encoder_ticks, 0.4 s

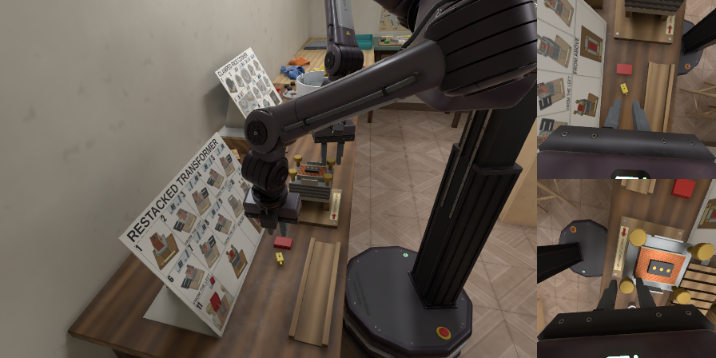R joints 120 -4 -132 114 -39 12 -69, 351 9 153, 0 0 -100, 100 1 0, 33. L joints 105 46 -132 84 -53 27 -156, 520 278 142, -7 -25 -96, -96 27 0, 20. Torso joints 791. Base. Camera 514 775 629, 3 -82 -57, -100 0 -6
3412,2005,543,3341,1600,2184,1259,33,3238,2570,547,3002,1441,2356,277,20,791,0,0,2048

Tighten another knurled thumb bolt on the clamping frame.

3421,1996,534,3344,1615,2186,700,33,3239,2570,548,3002,1441,2356,277,20,790,0,0,2048
